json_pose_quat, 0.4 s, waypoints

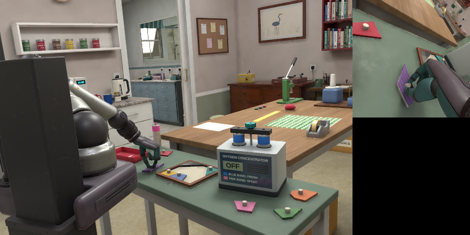R 468 49 24, 0 0 -100, 58 -81 0, 1, tips 15 35 125, 16 59 126, 7 44 73, -10 41 66, -21 39 59. Camera -578 -569 451, 89 41 -19, 41 -91 -8
{"arm": {"position": [0.468, 0.049, 0.024], "rotation": [0.000, -0.952, -0.306, 0.002], "gripper": 0.001, "thumb": [0.015, 0.035, 0.125], "index": [0.016, 0.059, 0.126], "middle": [0.007, 0.044, 0.073], "ring": [-0.010, 0.041, 0.066], "little": [-0.021, 0.039, 0.059]}}

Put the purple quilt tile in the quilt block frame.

{"arm": {"position": [0.470, 0.033, 0.061], "rotation": [0.000, -0.958, -0.285, 0.002], "gripper": 0.000, "thumb": [0.015, 0.043, 0.123], "index": [0.017, 0.052, 0.124], "middle": [0.007, 0.044, 0.069], "ring": [-0.010, 0.041, 0.061], "little": [-0.021, 0.039, 0.055]}}
